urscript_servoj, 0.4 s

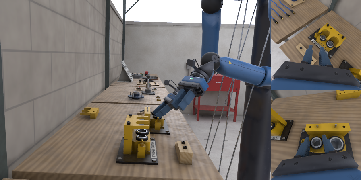R joints -44 -12 97 -44 -57 -114, 442 -49 70, 75 -9 -65, -12 -99 0, 44. L joints -10 -17 121 -21 -64 -151, 471 220 173, 68 21 -71, 29 -96 -1, 25. Torso joints 831. Base. Camera 862 969 348, -28 -95 -15, -96 28 3
servoj([-0.7623, -0.2137, 1.6901, -0.7679, -1.0033, -1.9895]) # right
rq_move(136) # right
servoj([-0.1741, -0.2961, 2.1167, -0.3686, -1.1216, -2.6328]) # left
rq_move(187) # left
set_torso([0.831])
set_base([0.000, 0.000, 0.0000])

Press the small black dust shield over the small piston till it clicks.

servoj([-0.7552, -0.2153, 1.7091, -0.7331, -1.0221, -2.0239]) # right
rq_move(96) # right
servoj([-0.1744, -0.2961, 2.1210, -0.3681, -1.1253, -2.6341]) # left
set_base([0.000, 0.000, 0.0001])
